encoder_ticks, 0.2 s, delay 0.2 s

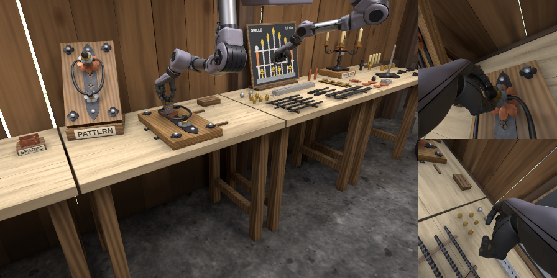R joints -54 40 140 19 -43 7, 229 -301 1033, 0 0 -100, 90 43 0, 14, tips 16 26 108, 23 66 110, 5 43 74, -11 40 66, -27 38 59. L joints -29 11 114 -14 -53 40, 316 363 946, 1 1 -100, -89 -45 -2, 31, tips 14 -23 124, 22 -69 125, 5 -70 125, -12 -41 60, -27 -38 55. Torso joints 663. Base. Camera -871 847 1323, 77 -46 -43, -53 -85 -3
1435,2500,3638,2259,1559,2122,14,16,26,108,23,66,110,5,43,74,-11,40,66,-27,38,59,1719,2175,3340,1891,1445,2506,31,14,-23,124,22,-69,125,5,-70,125,-12,-41,60,-27,-38,55,663,0,0,2048

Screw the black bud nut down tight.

1436,2500,3638,2262,1560,2121,14,16,26,108,23,66,110,5,43,74,-12,40,66,-27,38,59,1867,2017,3216,1578,1132,2994,31,14,-23,125,22,-70,125,5,-69,126,-12,-40,65,-27,-38,58,663,0,0,2048
